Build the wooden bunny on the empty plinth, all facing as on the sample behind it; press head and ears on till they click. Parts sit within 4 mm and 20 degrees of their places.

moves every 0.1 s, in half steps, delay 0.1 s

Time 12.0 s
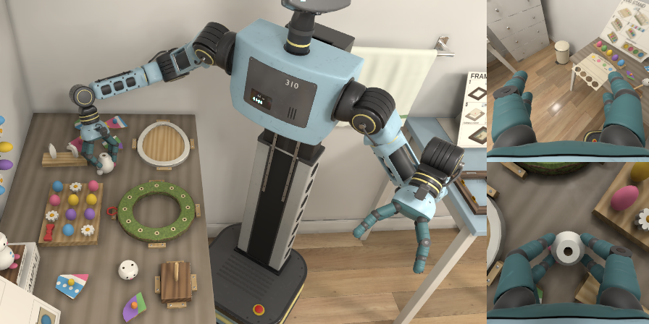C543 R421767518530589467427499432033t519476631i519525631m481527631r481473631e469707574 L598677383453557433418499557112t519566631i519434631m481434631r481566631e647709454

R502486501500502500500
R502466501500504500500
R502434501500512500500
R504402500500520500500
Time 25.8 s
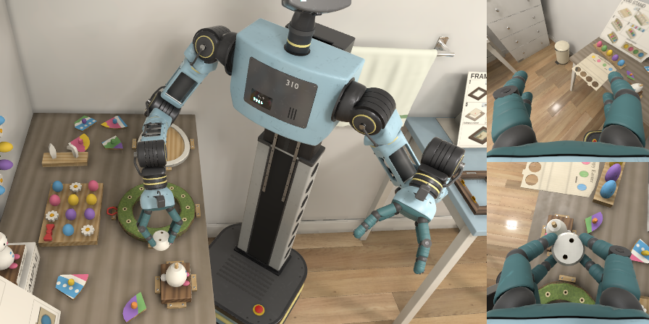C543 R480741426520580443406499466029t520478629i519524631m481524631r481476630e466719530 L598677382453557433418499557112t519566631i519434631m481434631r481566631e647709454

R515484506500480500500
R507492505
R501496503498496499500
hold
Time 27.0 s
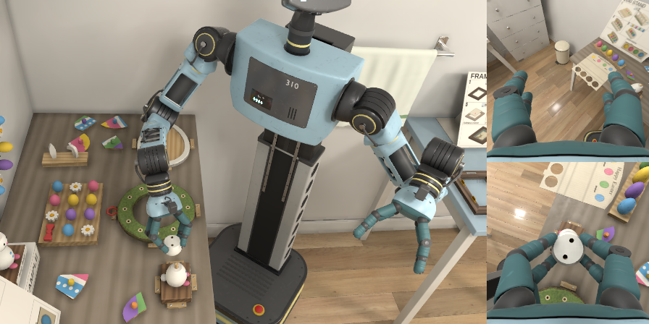C543 R488740420528582450413500451029t520478629i519524631m481524631r481476630e466717520 L598677382453557433418499557112t519566631i519434631m481434631r481566631e647709454

R512514479501498503500t498532483i501450462m501449462r501549464
R507520492
R500526500
R499530502
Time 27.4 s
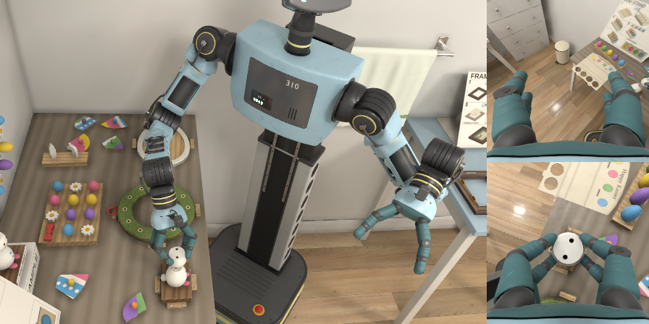C543 R491743414527583452413499450029t519478629i519524631m481524631r481476630e468717515 L598677382453557433418499557112t519566631i519434631m481434631r481566631e647709454

R499528502
R501528503
R499526502i501450463m501449462r501549464
R499524504
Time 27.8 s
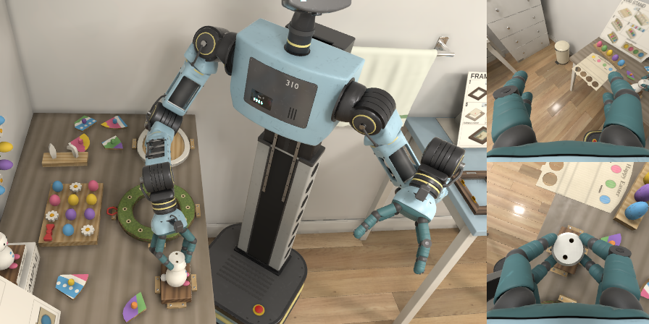C543 R491747414527583452413499450029t519478629i519524631m481524631r481476630e469718515 L598677382453557433418499557112t519566631i519434631m481434631r481566631e647709454

R499522502
R499522502t499533481m500450463r500549465
hold
hold
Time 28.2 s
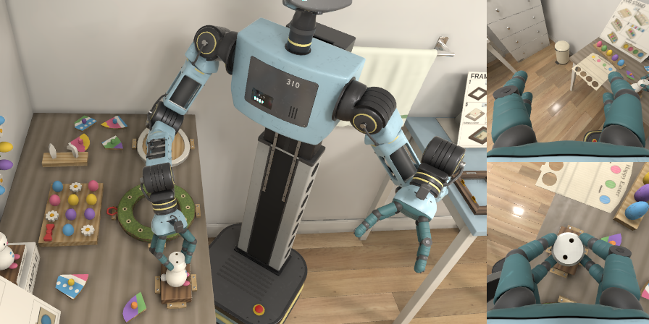C543 R491748414527582450413498450029t520478629i519524631m481524631r481477630e470718516 L599677383453557433418499557112t519566631i519434631m481434631r481566631e647709454

R499510502t499518493i500470487m500470487r500529487
R499502502t500500501i500501500m500501500r500501500
R499500502t500498500i500502500m500502500r500498500
R499496502t500496500i500504500m500504500r500496500
R499476502502498501500t499490500i500510500m500509500r500490500
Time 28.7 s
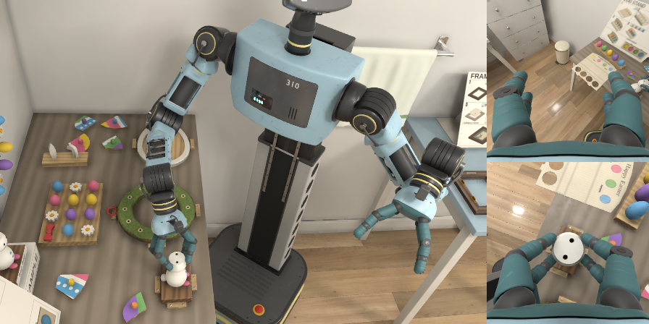C543 R491748414527583451413499450034t520476630i519526631m481527631r481475630e469718516 L598677383453557433418499557112t519566631i519434631m481434631r481566631e647709454

R499448502501494503500t499488501i500511500m500511500r500489500
R499412502500484504500i500508500m500508500
R499386504502474507500t499496501i500503500m500503500r500496500
R493370508502464507500r500499501
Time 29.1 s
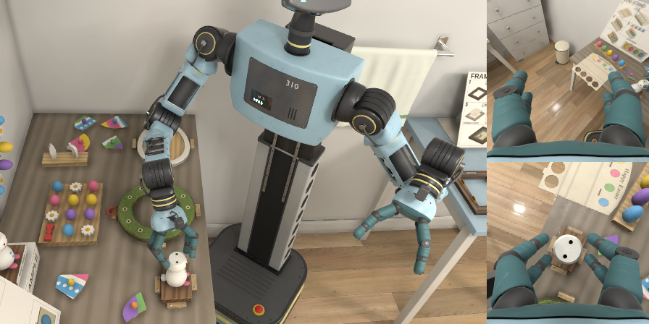C543 R491741414527584453415498447055t519465630i519536631m481536631r481465630e468716514 L598677382453557433418499557112t519566631i519434631m481434631r481566631e647709454

R483368517503458510500
R461392539503454510500
R438426560502452511500
R419466582503452510500
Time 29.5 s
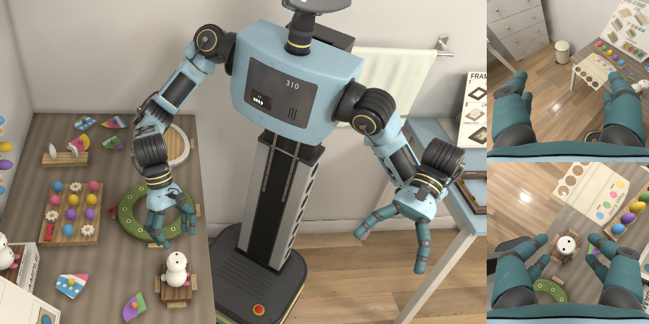C543 R488722416532586460428495431056t518464631i519536631m481536631r481464631e462709507 L598677382453557433418499557112t519566631i519434631m481434631r481566631e647709454

R406498594503454510500
R399520600503458510500
R398532604503460510500
R398536604503460510500
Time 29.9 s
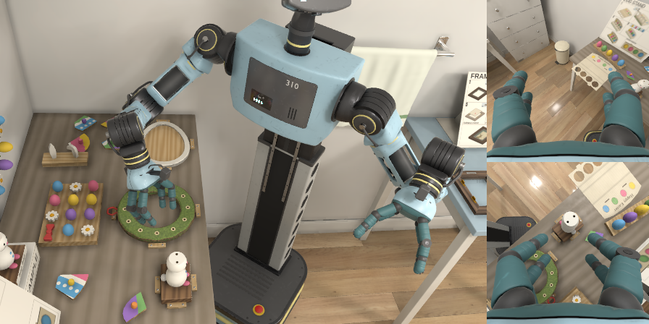C543 R475719430536588469448492415056t518464631i519536631m481536631r481464631e454705515 L598677382453557433418499557112t519566631i519434631m481434631r481566631e647709454

R398536604505460510500
R398536604505460510500e456460586
R396536603503460510500e455450588
R396538603503462510500e462448582
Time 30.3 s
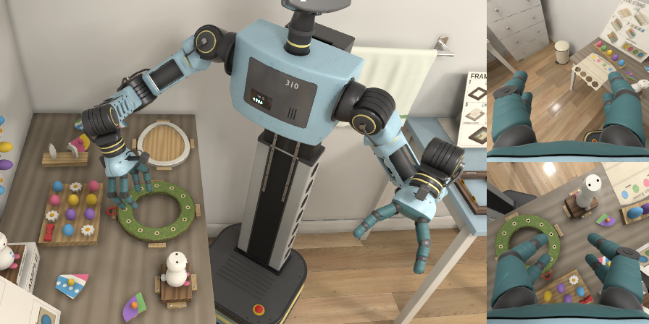C543 R459725446537590478468491406056t518464631i519536631m481536631r481464631e447702529 L598677382453557433418499557112t519566631i519434631m481434631r481566631e647709454

R398536604503462510500
R398536602503462510500
R400534603503462510500
R400536603503462510500
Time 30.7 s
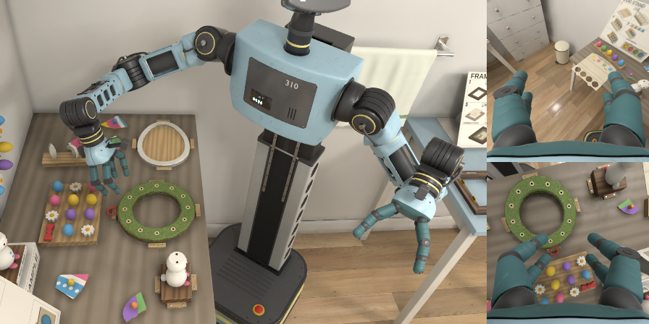C543 R442731463536592487489490401056t518464631i519536631m481536631r481464631e442695542 L598677383453557433418499557112t519566631i519434631m481434631r481566631e647709454

R398536602505460510500
R400536603505460510500
R401536601505460510500
R401534601502462511500
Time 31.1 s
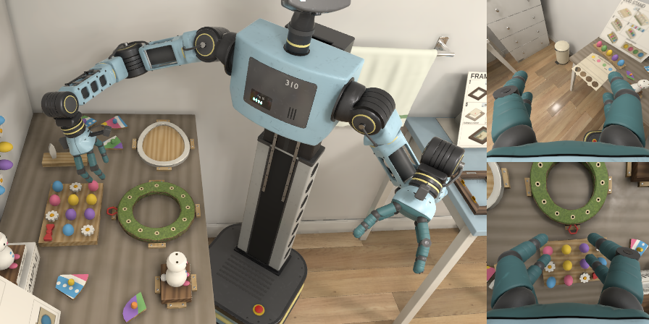C543 R426737479534594496512491401056t518464631i519536631m481536631r481464631e441689550 L598677383453557433418499557112t519566631i519434631m481434631r481566631e647709454

R401536601502462511500
R400536603502462511500
R400536603504462512500
R400536603504462512500
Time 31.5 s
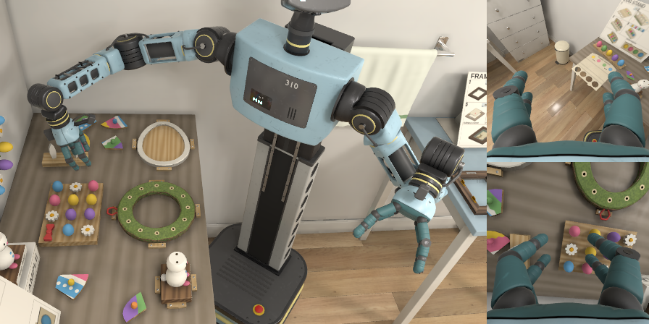C543 R409743496529596503533493406056t518464631i519536631m481536631r481464631e440684554 L598677383453557433418499557112t519566631i519434631m481434631r481566631e647709454

R401536601504462512500
R404534598505462510500
R413532593505464510500
R430526576503470510500
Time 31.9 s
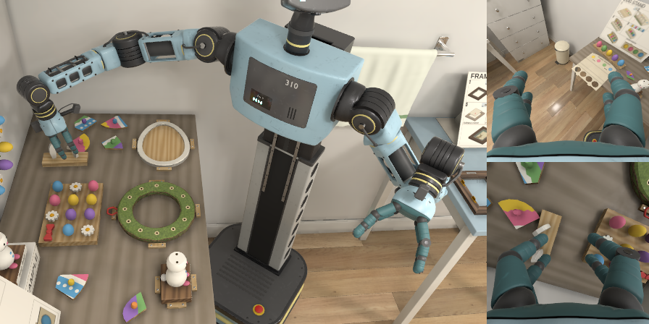C543 R393748512523597509552496415056t518464631i519536631m481536631r481464631e440683554 L598677383453557433418499557112t519566631i519434631m481434631r481566631e647709454

R448520557502478507500
R470512533
R485506516
hold
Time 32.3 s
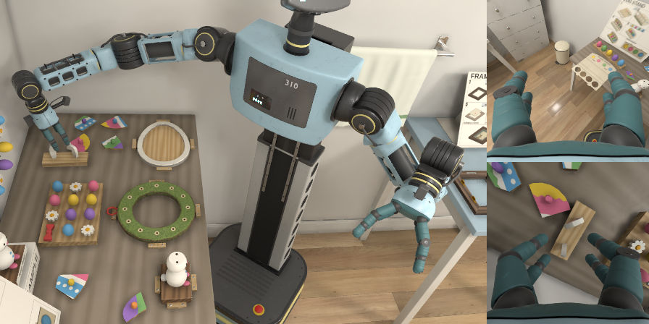C543 R383752523518598513563498423056t518464631i519536631m481536631r481464631e439683552 L598677383453557433418499557112t519566631i519434631m481434631r481566631e647709454

hold
hold
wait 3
R504500500
hold
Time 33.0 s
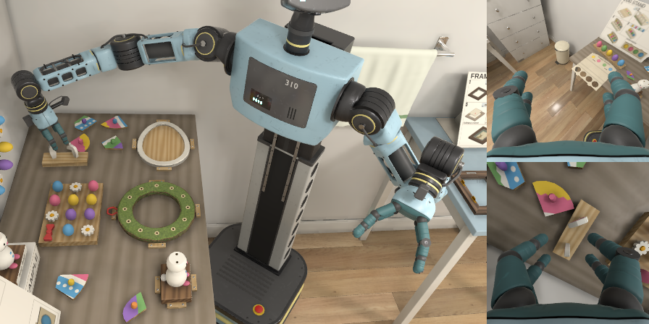C543 R382752523517598514564499423056t518464631i519536631m481536631r481464631e439684551 L598677383453557433418499557112t519566631i519434631m481434631r481566631e647709454

hold
hold
R502510501502506501500t500506500i500494500m500494500r500506499
R501524503502510501500t500512500i500488500m500488500r500512499
R503538503503512499500t500512500i500488500m500488500r500512500
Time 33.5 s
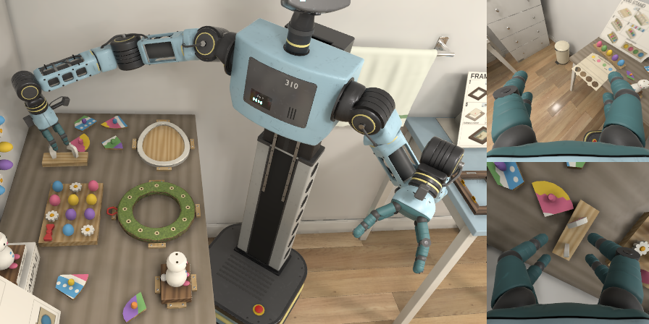C543 R382753523517598514564500423054t518465631i519535631m481535631r481464631e439684551 L598677383453557433418499557112t519566631i519434631m481434631r481566631e647709454

R504544501503510499500t500503500i500495500m500495500r500505500
R502546501502508501500t500515495i500476492m500476492r500524492
R502544501t500504500i500493499m500493499r500506499
R501538503500502500500t500518494i500474490m500474490r500526490
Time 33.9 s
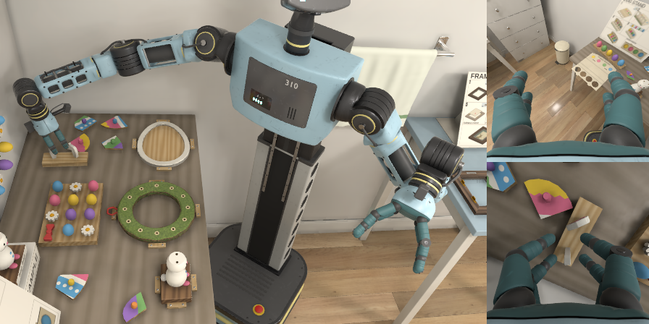C543 R383760523519597514559500419030t518476630i519523630m481523630r481477630e439687548 L598677383453557433418499557112t519566631i519434631m481434631r481566631e647709454

R502530501t500496502i500508503m500507503r500493503
R502518501
Ri500514505m500513504r500487504
Rm500507502r500493502
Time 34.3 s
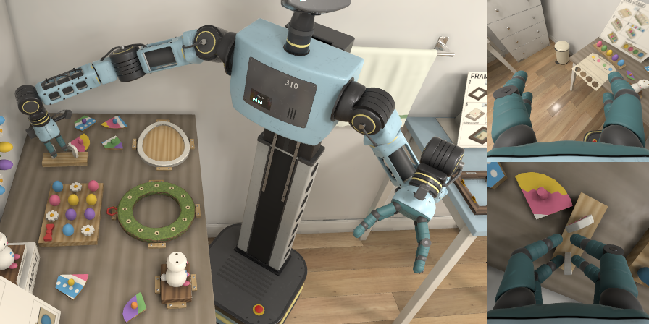C543 R383765523519597514558500419016t518482629i519515629m481516629r481484629e440689544 L598677383453557433418499557112t519566631i519434631m481434631r481566631e647709454

Rt500498501m500503501r500497501
hold
hold
Rr500501500
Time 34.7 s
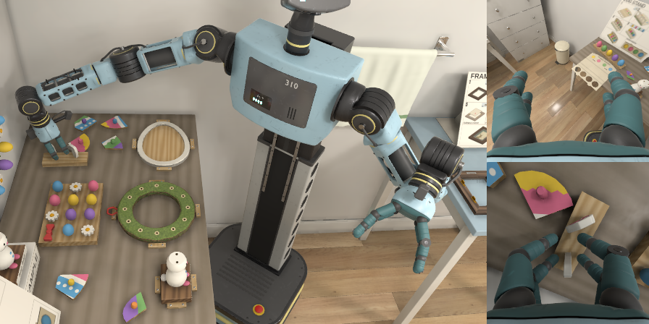C543 R383766523519597514558500419027t518478631i519521631m481523631r481477631e440689544 L598677383453557433418499557112t519566631i519434631m481434631r481566631e647709454

hold
hold
Ri500501500m500488500r500512500
Rm500479493r500520493
Rm500479492r500521492
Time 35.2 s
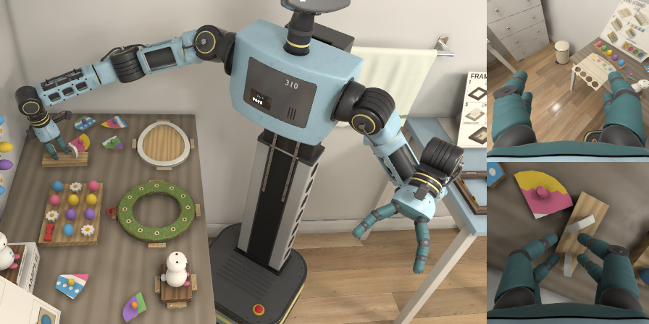C543 R383766523519597514558500419028t518478631i519522631m481521631r481480631e440689544 L598677383453557433418499557112t519566631i519434631m481434631r481566631e647709454

Rm500481491r500518491
Rm500481490r500519490
Rm500481490r500519490
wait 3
R502478501500502500500
R504456501500506500500
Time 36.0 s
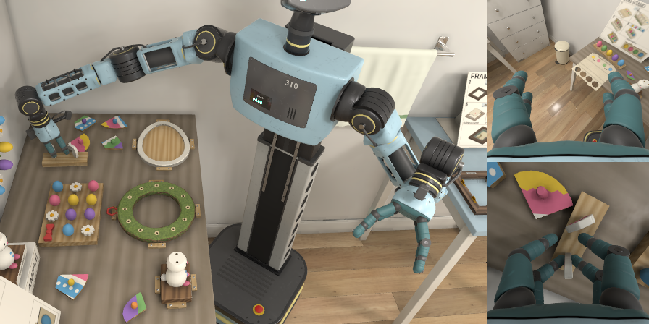C543 R383766523519597514558500419029t518478631i519522631m481510629r481490629e440689544 L598677383453557433418499557112t519566631i519434631m481434631r481566631e647709454

R507426498500518500500
R516410491500530500500
R535412471499540502500
R557428447500546500500
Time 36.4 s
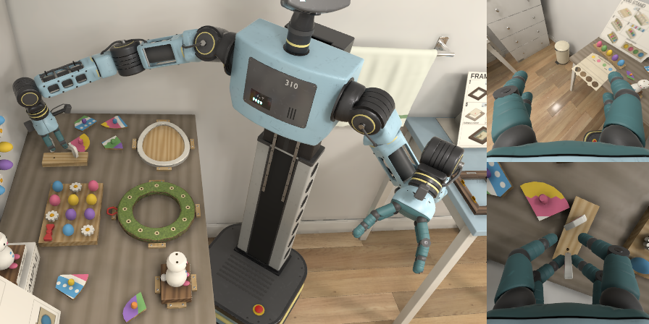C543 R383756523519597512551500414029t518478631i519522631m481510629r481490629e439686549 L598677383453557433418499557112t519566631i519434631m481434631r481566631e647709454

R578448425500548500500
R592462411501550498500e504482529
R601472404499550497500e505490521
R607478402499552497500
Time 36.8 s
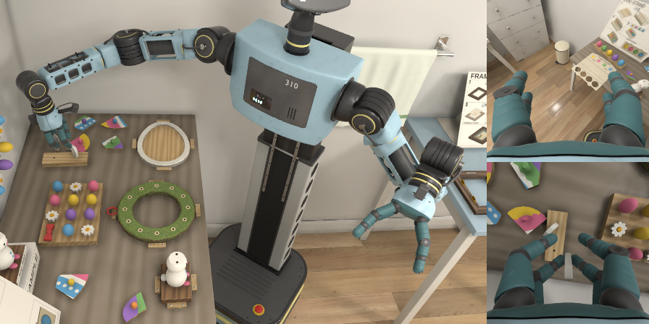C543 R393747512520598508528502404029t518478631i519522631m481510629r481490629e440682557 L598677383453557433418499557112t519566631i519434631m481434631r481566631e647709454

R607482400498552499500
R608482398498552499500
R606482397498550499500
R606482397498550499500
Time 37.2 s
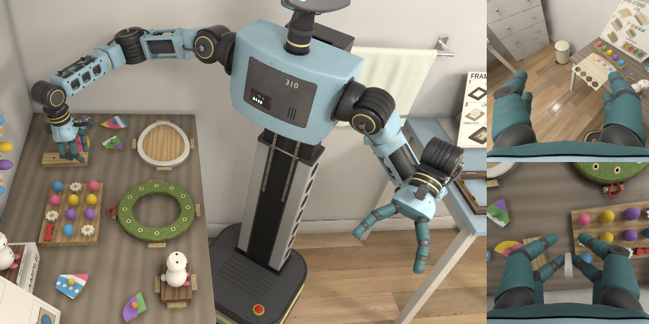C543 R409743496521598502500502400029t518478631i519522631m481510629r481490629e441682558 L598677383453557433418499557112t519566631i519434631m481434631r481566631e647709454

R606482397498550499500
R606482397498552499500
R606482397498552499500
R606482397498552499500
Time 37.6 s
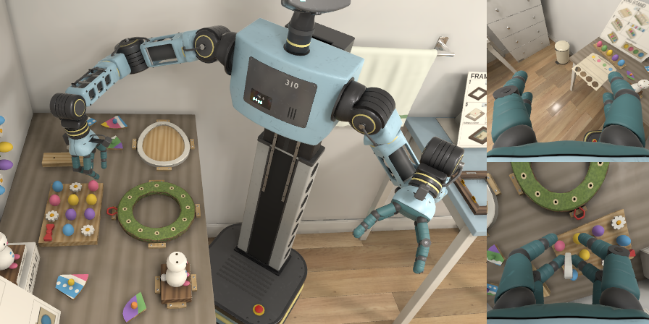C543 R426741479520598496472502404029t518478631i519522631m481510629r481490629e442689553 L598677383453557433418499557112t519566631i519434631m481434631r481566631e647709454

R606480397498550499500
R606480397498550499500
R605480399498550499500
R605480399497550501500
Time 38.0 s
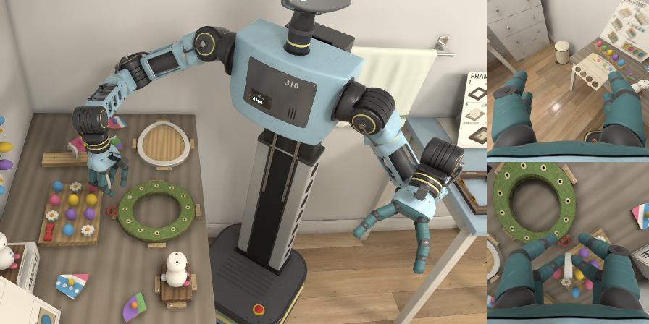C543 R443738462518598491447502415029t518478631i519522631m481510629r481490629e444697542 L598677383453557433418499557112t519566631i519434631m481434631r481566631e647709454

R604480399497550501500
R604480399497550501500
R604482399498550499500
R605482399498550499500
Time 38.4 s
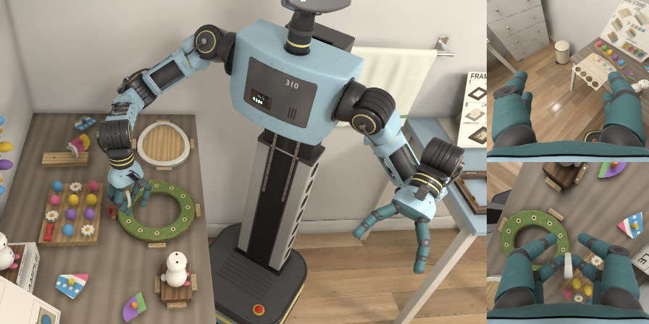C543 R459735445514598486425501434029t518478631i519522631m481510629r481490629e449704526 L598677382453557433418499557112t519566631i519434631m481434631r481566631e647709454

R605480399498550499500
R605480401497550501500
R601482406499548502500
R594484412499544502500
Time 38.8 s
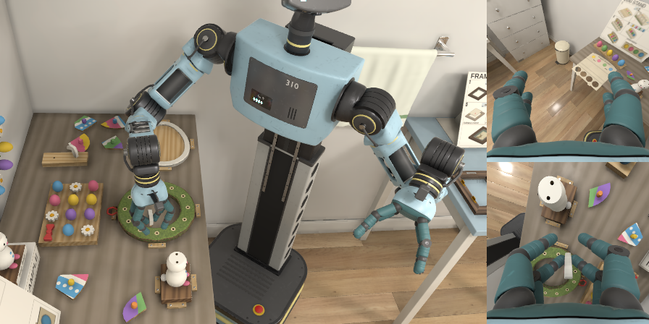C543 R476733428510598483410501457029t518478631i519522631m481510629r481490629e458707508 L598677382453557433418499557112t519566631i519434631m481434631r481566631e647709454

R575486428497536501500
R554490448498528499500
R532494472
R515496489498508499500
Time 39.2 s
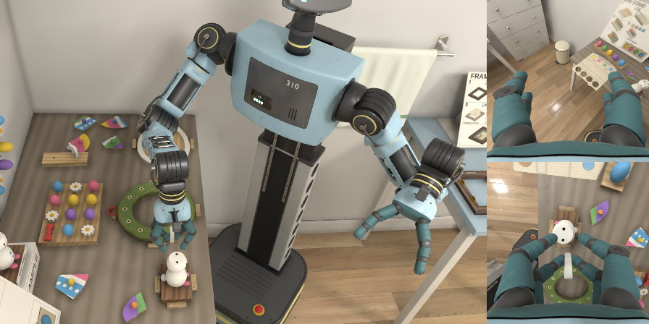C543 R489730415505598481403500477029t518478631i519522631m481510629r481490629e468705495 L598677382453557433418499557112t519566631i519434631m481434631r481566631e647709454

R505498498
hold
hold
hold
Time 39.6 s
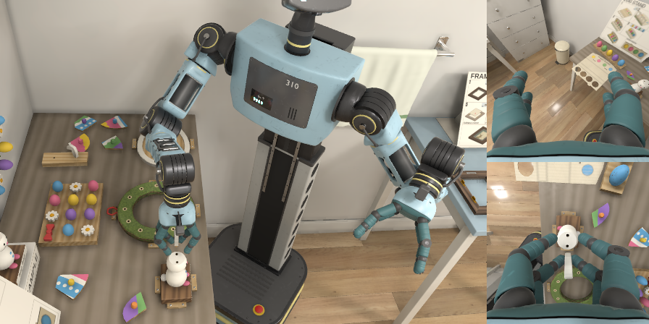C543 R491730413504598480402501481029t518478631i519522631m481510629r481490629e470705493 L598677382453557433418499557112t519566631i519434631m481434631r481566631e647709454

hold
hold
R496500505
hold
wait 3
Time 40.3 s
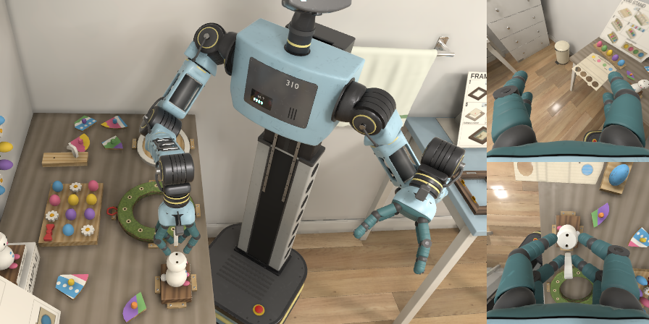C543 R490730413504598480402501481029t518478631i519522631m481510629r481490629e470705493 L598677382453557433418499557112t519566631i519434631m481434631r481566631e647709454

R501504492500502500500
R505510481499502502500
R508516469
R509516465501502503500
R508514469499504502500
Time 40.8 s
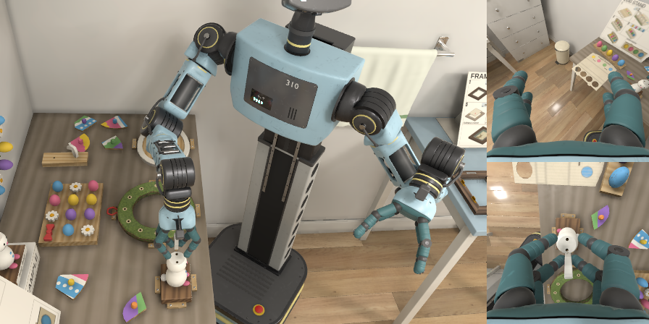C543 R491732411504598481402500481029t518478631i519522631m481510629r481490629e471704491 L598677382453557433418499557112t519566631i519434631m481434631r481566631e647709454

R504510478
R502510490
R501512498499500502500
R499516502
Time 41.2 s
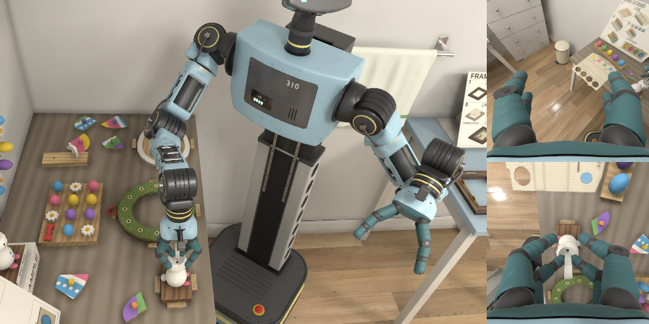C543 R492734406503598481401499483029t518478631i519522631m481510629r481490629e474702488 L598677382453557433418499557112t519566631i519434631m481434631r481566631e647709454

R499518502
R499514502
R501508503498500499500
hold
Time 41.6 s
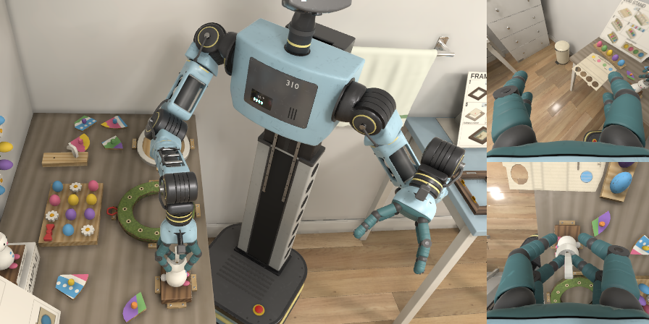C543 R492736406502598481401499483029t518478631i519522631m481510629r481490629e474703489 L598677382453557433418499557112t519566631i519434631m481434631r481566631e647709454

hold
R499498504
hold
hold
R499502502m500486493r500514493
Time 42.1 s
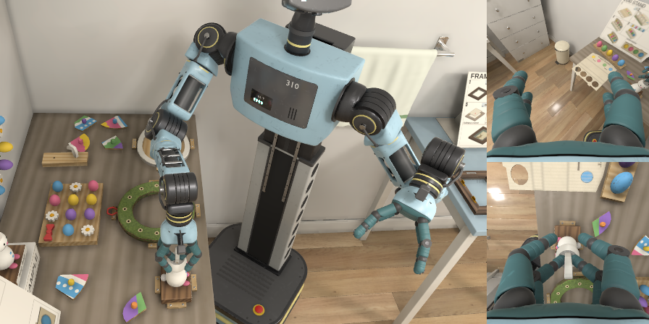C543 R492737406502598480401499483029t518478631i519522631m481510629r481490629e474703489 L598677382453557433418499557112t519566631i519434631m481434631r481566631e647709454

R499506502m500495498r500505498
Rt500499500i500501500m500501500r500499500
R499500504t500496500i500504500m500503500r500497500
R499478504500498500500t500494500i500506500m500505500r500495500
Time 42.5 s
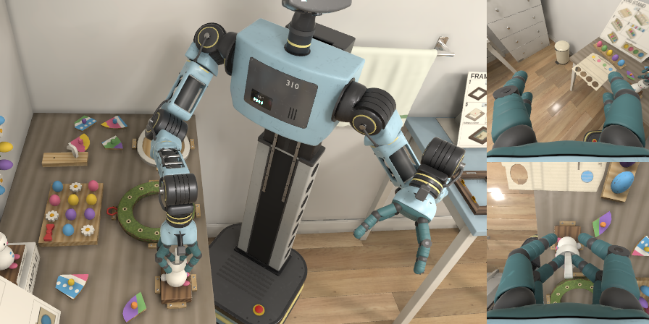C543 R492738406502598480401499483029t518477631i519523631m481512629r481488629e474703489 L598677382453557433418499557112t519566631i519434631m481434631r481566631e647709454

R499452504t500497500i500502500e489482489
R499416502497492497500m500508501r500492501
R499390504495488496500t500501500i500499500m500509501r500491501
R494372510495484496500m500508502r500491502
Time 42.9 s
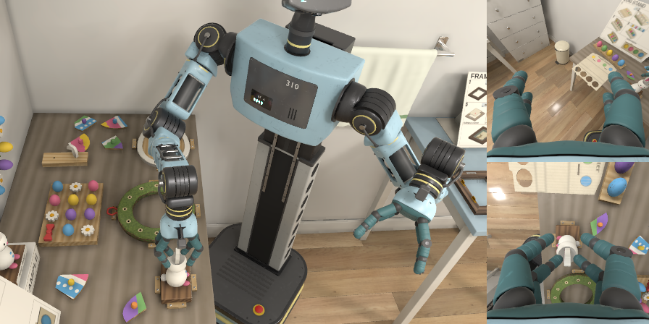C543 R492729406503598480402499481037t518473631i519526631m481518630r481482629e473701488 L598677382453557433418499557112t519566631i519434631m481434631r481566631e647709454

R483368521493480495500m500506501e456444487
R460392547493478495500r500496501e422448519
R440424573492476493500e393454555
R420466596494476493500e380468593
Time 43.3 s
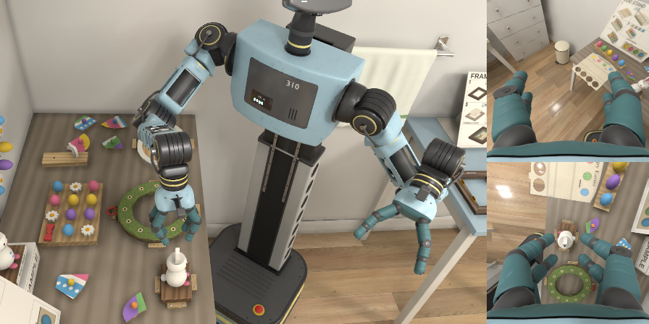C543 R489710409508597476405500470036t518474631i519526631m481525631r481475631e467694486 L598677382453557433418499557112t519566631i519434631m481434631r481566631e647709454

R413498608494478493500m500501500e381472619
R409520613496480494500e401486633
R411532614496482494500e424500640
R409536613496482494500e443502643
